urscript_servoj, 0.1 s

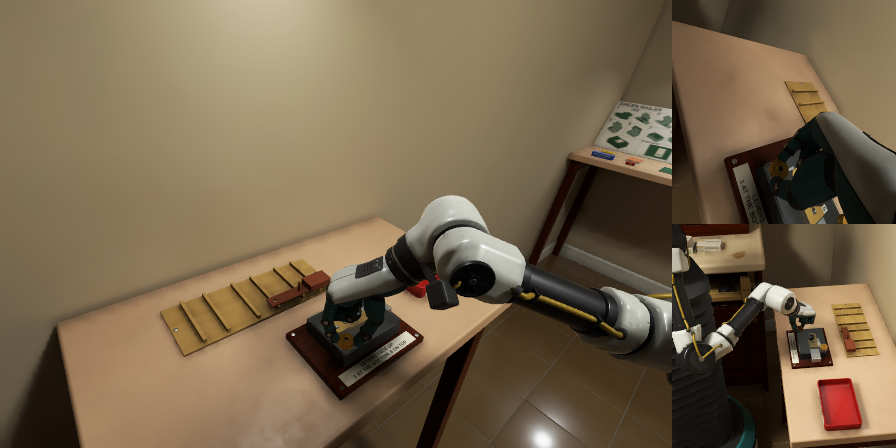R joints -12 35 126 34 -69 4, 387 -295 926, 2 2 -100, 96 28 3, 9, tips 12 30 124, 15 63 125, 7 44 68, -9 40 60, -21 40 54. Torso joints 429. Base. Camera 276 65 1313, 33 -82 -47, -90 -42 9
servoj([-0.2136, 0.6063, 2.1996, 0.5850, -1.1988, 0.0764])
rq_move(232)
set_thumb([0.012, 0.030, 0.124])
set_index([0.015, 0.063, 0.125])
set_middle([0.007, 0.044, 0.068])
set_ring([-0.009, 0.040, 0.060])
set_little([-0.021, 0.040, 0.054])
set_torso([0.429])
set_base([0.000, 0.000, 0.0000])

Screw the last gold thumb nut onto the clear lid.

servoj([-0.1971, 0.4199, 2.2154, 0.2841, -1.3011, 0.2624])
rq_move(255)
set_thumb([0.018, 0.053, 0.116])
set_index([0.019, 0.041, 0.117])
set_middle([0.007, 0.044, 0.065])
set_ring([-0.010, 0.040, 0.058])
set_little([-0.021, 0.041, 0.052])
set_base([0.000, 0.000, 0.0002])
